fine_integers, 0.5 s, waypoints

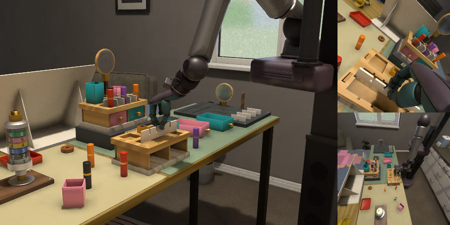R 287 440 116, 7 1 -100, 97 21 7, 0, tips 15 40 124, 23 55 125, 7 54 125, -10 43 56, -22 42 51. Base. Camera -621 1188 452, 73 -64 -24, -65 -76 1
28658,43984,11641,19372,24099,714,0,1516,3985,12407,2337,5454,12488,691,5431,12526,-1019,4263,5597,-2205,4189,5094,0,0,0

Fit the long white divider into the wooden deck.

28672,43891,11189,19394,24322,633,0,1605,5228,11982,2191,4883,12313,591,4631,12026,-1053,4211,5579,-2167,4189,5083,14,15,-4
